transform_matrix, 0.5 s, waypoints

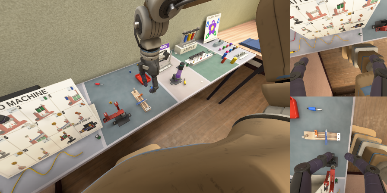R 348 -152 1037, 0 0 -100, -98 -18 0, 25, tips 0 -21 146, 0 20 147. L 283 299 1165, 0 0 -100, 0 -100 0, 126, tips 0 75 146, 0 -74 147. Base. Camera 89 -28 1356, 55 -23 -81, -38 -92 0
right matrix: 0.177 -0.984 -0.004 0.348 -0.984 -0.177 0.000 -0.152 0.000 0.004 -1.000 1.037; gripper: 0.025; thumb: 0.000 -0.021 0.146; index: 0.000 0.020 0.147
left matrix: 1.000 0.000 -0.002 0.283 0.000 -1.000 0.001 0.299 -0.002 -0.001 -1.000 1.165; gripper: 0.126; thumb: 0.000 0.075 0.146; index: 0.000 -0.074 0.147
base: 0.000 0.000 0.000

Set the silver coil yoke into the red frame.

right matrix: 0.207 -0.978 0.001 0.347 -0.978 -0.207 0.001 -0.154 0.000 -0.001 -1.000 0.843; index: 0.000 0.021 0.147
left matrix: 1.000 0.000 -0.001 0.283 0.000 -1.000 0.001 0.300 -0.001 -0.001 -1.000 1.165
